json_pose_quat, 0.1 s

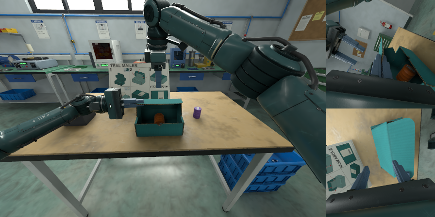R 566 -4 1099, 25 0 -97, -97 -1 -26, 60. L 504 67 1028, 8 -100 -1, -15 0 -99, 2. Base. Head -3 30. Camera 120 -4 1221, 87 -4 -50, -4 -100 0
{"right": {"position": [0.566, -0.004, 1.099], "rotation": [0.091, -0.705, 0.698, -0.091], "gripper": 0.060}, "left": {"position": [0.504, 0.067, 1.028], "rotation": [0.025, 0.081, -0.707, 0.703], "gripper": 0.002}, "base": [0.000, 0.000, 0.000], "head": [-0.044, 0.522]}

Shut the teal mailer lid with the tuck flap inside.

{"right": {"position": [0.565, -0.004, 1.097], "rotation": [0.090, -0.705, 0.698, -0.089]}, "left": {"position": [0.505, 0.066, 1.019], "rotation": [-0.061, -0.006, -0.704, 0.708], "gripper": 0.000}, "head": [-0.046, 0.522]}
